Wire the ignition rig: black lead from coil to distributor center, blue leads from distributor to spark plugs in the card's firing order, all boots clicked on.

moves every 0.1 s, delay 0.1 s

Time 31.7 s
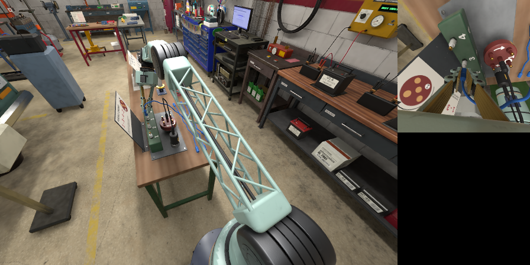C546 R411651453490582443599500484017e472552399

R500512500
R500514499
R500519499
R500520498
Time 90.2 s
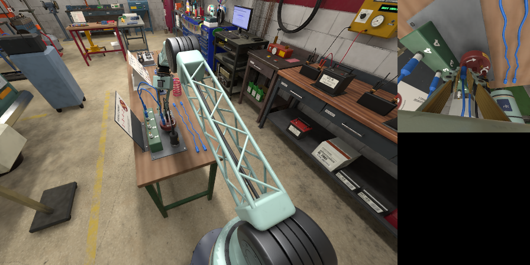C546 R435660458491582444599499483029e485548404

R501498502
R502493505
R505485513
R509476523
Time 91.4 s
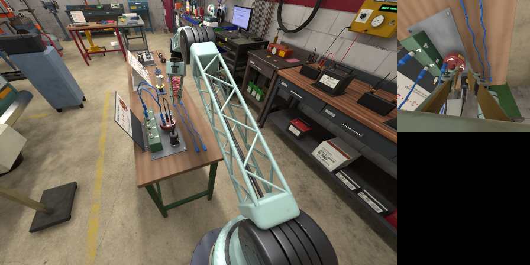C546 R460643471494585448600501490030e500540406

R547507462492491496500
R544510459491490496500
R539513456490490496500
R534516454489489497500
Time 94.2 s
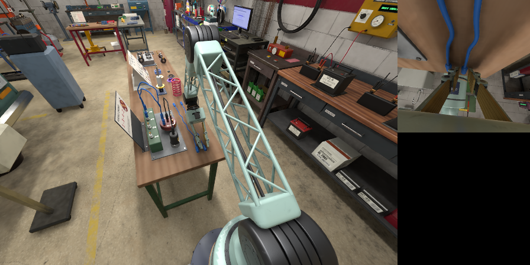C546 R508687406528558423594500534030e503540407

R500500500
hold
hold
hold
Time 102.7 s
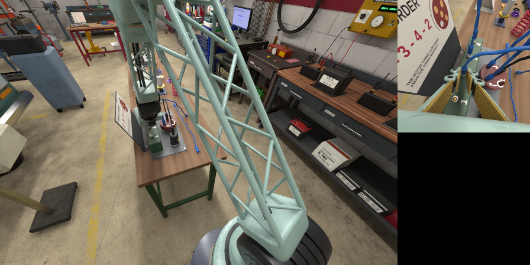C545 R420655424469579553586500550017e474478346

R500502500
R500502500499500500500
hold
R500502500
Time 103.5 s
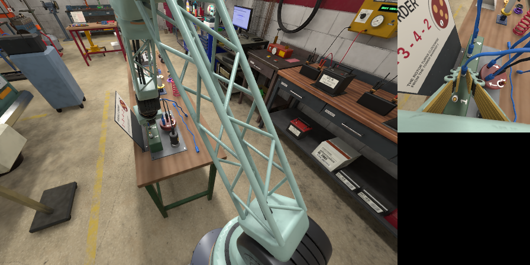C546 R420654423469581550586501551018e476477345

hold
hold
hold
hold
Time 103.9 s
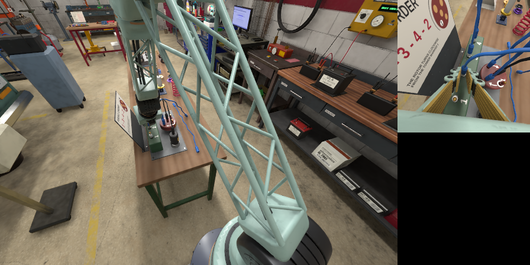C546 R420654423469581550586501551018e475478345

R500500500
R500498500
hold
R500498500
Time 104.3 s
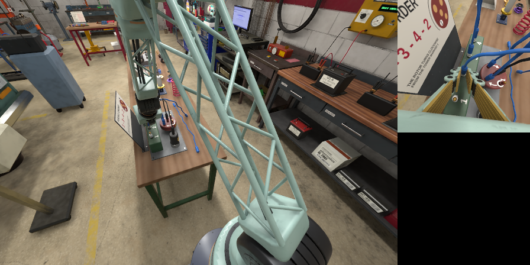C546 R420654423470581549586501551018e476477345

hold
hold
hold
hold
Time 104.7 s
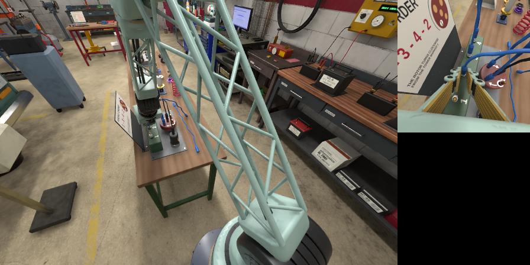C546 R420654423470582549586501551018e476477345

hold
hold
hold
hold
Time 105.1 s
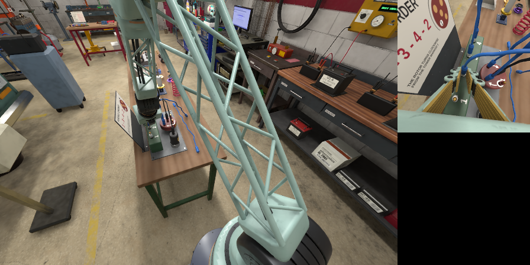C546 R420654423470581549586501551018e476477345

hold
hold
hold
hold
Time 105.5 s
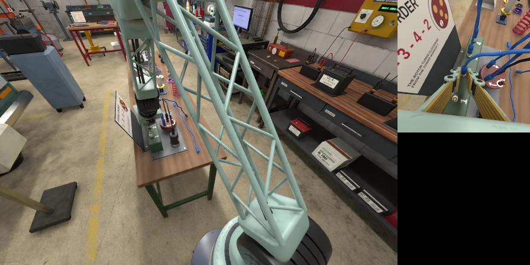C546 R420654423469581550586501551018e476477345

hold
hold
hold
R500495500501500500490
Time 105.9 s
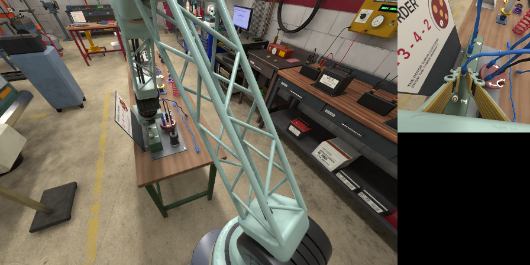C546 R420654423470581550586501551018e476477345

R500490501501500500500
R500485501
R500484501
R500488500500500500500
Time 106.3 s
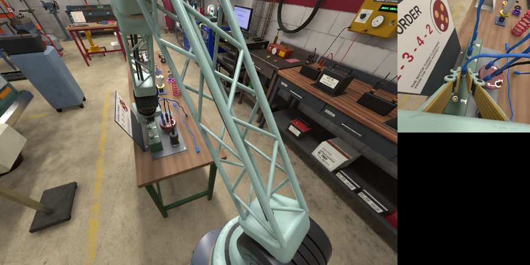C546 R420651424470581550586500551017e477475343

R500491500
R500494500
hold
hold
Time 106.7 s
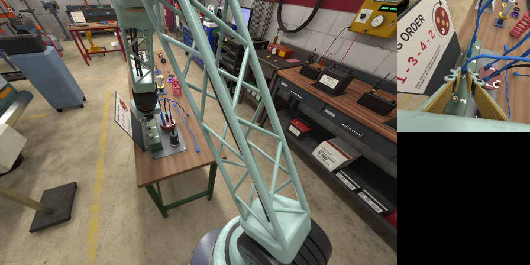C546 R420647424470581550586500551017e479472340

hold
R501504499502501501500
R501508499503501501500
R500511499
R500511500
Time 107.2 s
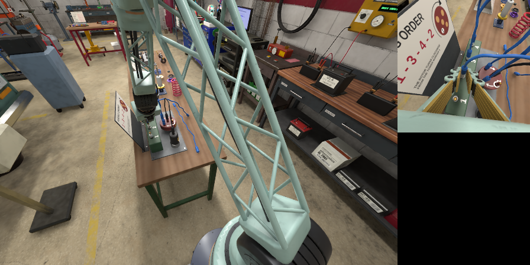C546 R420648424470580551587501550017e478474341

R500511500
R500512500
R499513501
R500510501
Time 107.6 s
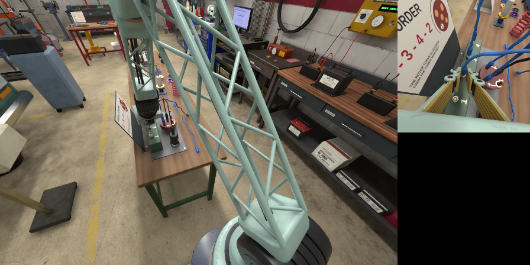C546 R420653423469579553587500550017e475477344

R500513501
R499517501
R499519501
R499521502
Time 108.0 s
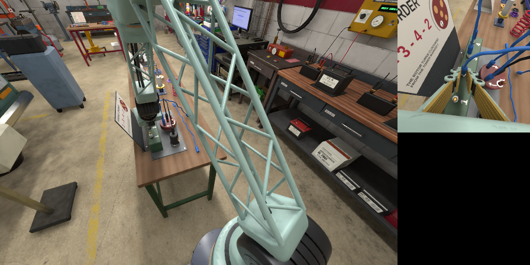C545 R420655424469579554587500550017e473479346

R499516502
R499510502497500499508
R500506501
R500502501
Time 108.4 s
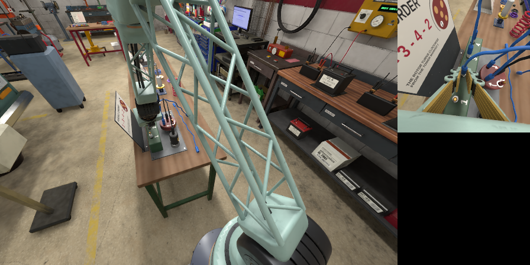C546 R420655423469578554587500550017e473478345

R500501501
hold
hold
hold
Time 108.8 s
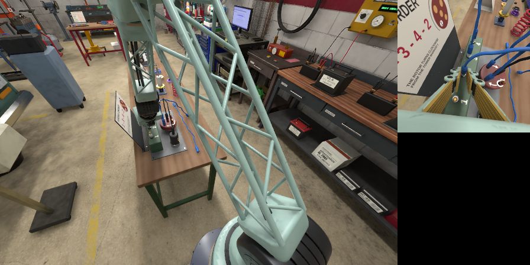C546 R420654423470579553587500550018e474478345

hold
R500499501
R500498500
hold
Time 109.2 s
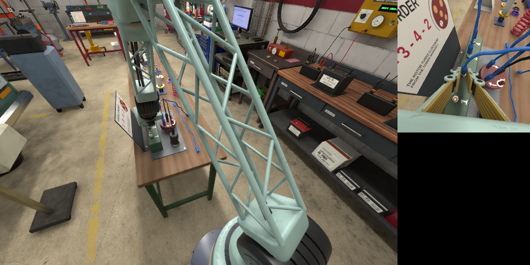C546 R420654423469579553587500550018e474478345

hold
R500498500500500500510
R500498500500500500509
hold
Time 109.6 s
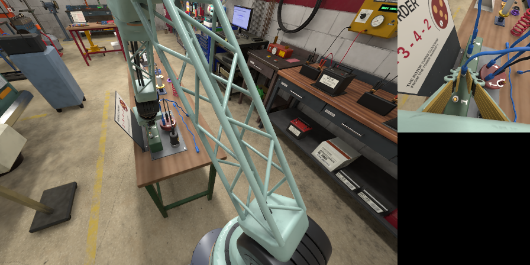C546 R420654423469580552587500550018e474478345

hold
R500500500
hold
hold
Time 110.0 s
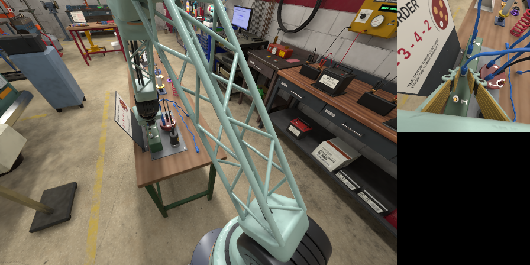C546 R420654423469579552587500550027e475477345

hold
R501497498
R503493496
R506484490
R509475484
R512464478499501501500
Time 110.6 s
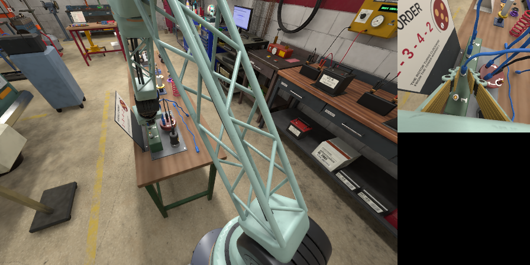C546 R421651421469579553587500550027e477475342

R514456475497502502500
R516451475495502503503
R517447478494503504500
R522449486494505504500
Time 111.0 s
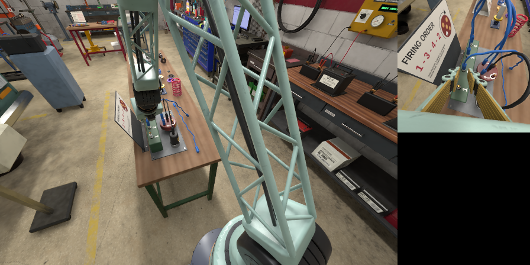C546 R427634412468580551588504548027e488461328

R529451495494507504500
R536455505494508503500
R541459513494510503500
R543465520494511503500
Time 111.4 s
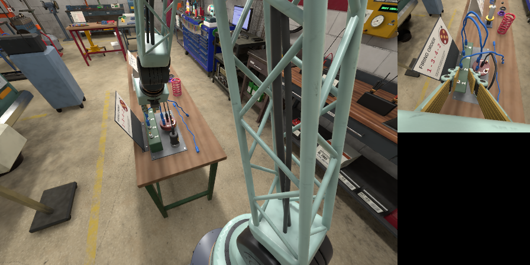C546 R436616408467581549590512541030e506449313

R547473526494512502500
R548485534493512501500
R546500541492513500500
R540514546491513499500
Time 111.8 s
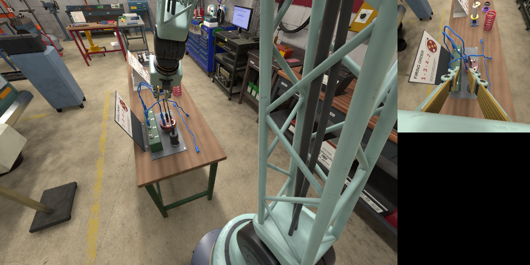C546 R455601418471584545595520524030e518445308

R534525547490512498500
R529532546490511497500
R523539545490510497500
R519542543490509497500
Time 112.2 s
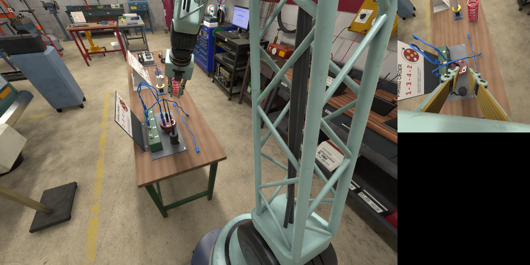C546 R468609436478591536598521506030e518451326

R515542541490509497500
R514543542490508497500
R512544541491508498500
R512544541492508498500
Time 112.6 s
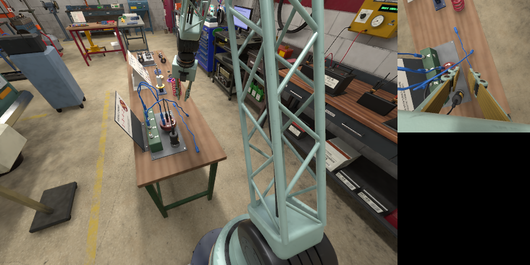C546 R474624451484596524598518492030e515466351

R510543540492508498500
R509543541493507498500
R509543542494507498500
R508543542495506498500
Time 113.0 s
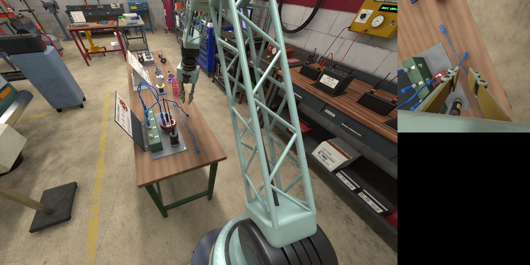C546 R479641467489599511597513480030e513485373

R506543543495506498500
R504543541495506497500
R501545539496506497500
R496547528496505497500
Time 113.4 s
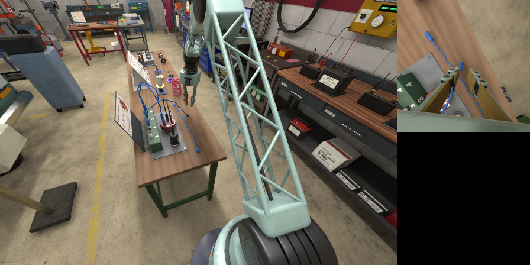C546 R482660487493600499595506469030e511509393

R493544511496503497500
R491534497497501498500
R492521491
R496509492501500500500
